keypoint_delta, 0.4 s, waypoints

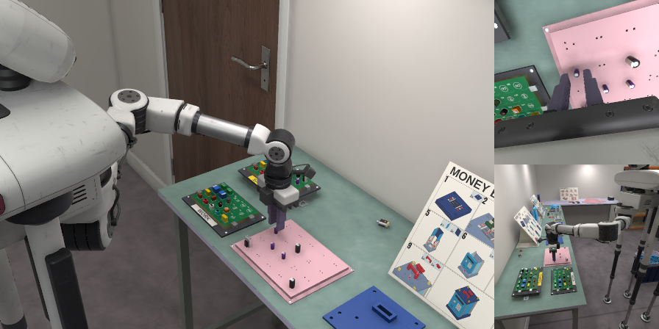R 81 906 1178, 0 100 0, 57 0 -82, 22. Base. Camera 953, 0 53 85, 100 -1 0

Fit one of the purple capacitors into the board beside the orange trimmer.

R500518501500500500500500500 B500500500
